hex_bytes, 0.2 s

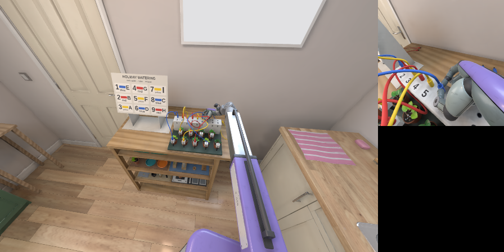R 105 646 787, -69 68 -25, -23 13 97, 0, tips 18 40 104, 19 61 104, 7 33 70, -8 29 63, -17 31 56. Base. Head 18 43. Camera 1686, 0 68 74, 100 0 0

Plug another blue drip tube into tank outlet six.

7F27FF80E800800800FFF800800800800800800800800800800800800800800800800800800800800
